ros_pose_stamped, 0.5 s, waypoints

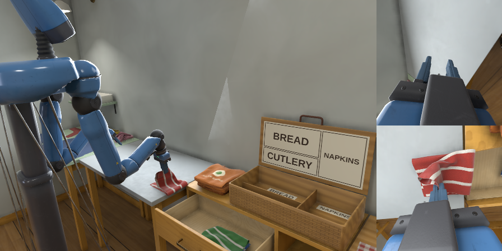R 500 -124 892, 17 4 -99, 1 -100 -4, 3. L 426 268 980, 56 0 -83, -83 0 -56, 40. Base. Camera -356 -1269 1547, 66 71 -27, 72 -69 -7
right_pose: {position: {x: 0.4997, y: -0.1241, z: 0.8918}, orientation: {x: -0.996, y: -0.001, z: -0.084, w: 0.019}}
right_gripper: {position: 0.0027}
left_pose: {position: {x: 0.4262, y: 0.2675, z: 0.9798}, orientation: {x: -0.675, y: 0.676, z: -0.208, w: 0.210}}
left_gripper: {position: 0.0399}
base: {forward: 0.0000, left: 0.0000, turn_left: 0.000}

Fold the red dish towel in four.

right_pose: {position: {x: 0.5007, y: -0.1022, z: 0.8624}, orientation: {x: -0.996, y: 0.002, z: -0.079, w: 0.051}}
right_gripper: {position: 0.0002}
left_pose: {position: {x: 0.4264, y: 0.2675, z: 0.9797}, orientation: {x: -0.675, y: 0.676, z: -0.208, w: 0.210}}
